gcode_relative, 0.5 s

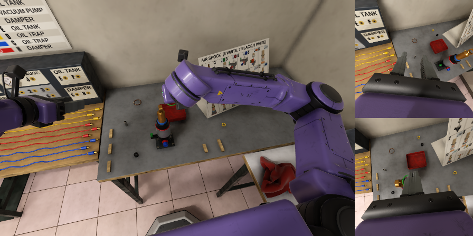R 484 -92 276, 62 -1 -79, -1 -100 0, 2. L 517 229 288, 69 -39 -61, -50 -87 0, 39. Base. Camera 122 -15 648, 59 -13 -80, -22 -98 0

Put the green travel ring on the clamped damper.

T1 G91 G1 X0.0 Y1.3 Z0.3 A0.0 B0.0 C0.0 S0.0
